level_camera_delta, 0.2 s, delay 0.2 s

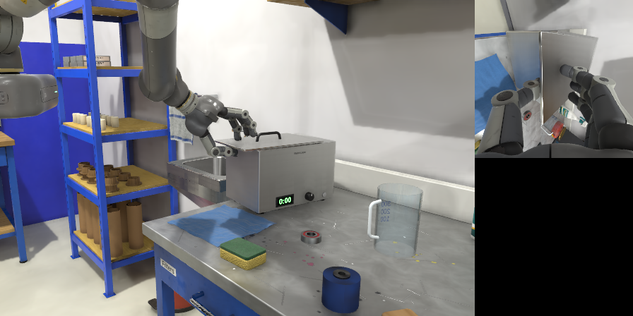R -2 198 1093, 67 62 40, 53 -78 32, 46, tips 0 -27 176, 30 20 178, 0 42 178, -30 43 178. Camera 1179, 0 22 98, 100 0 0

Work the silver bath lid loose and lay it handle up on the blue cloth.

R500500500501500499496t500506499i500496499m500498500r500498500
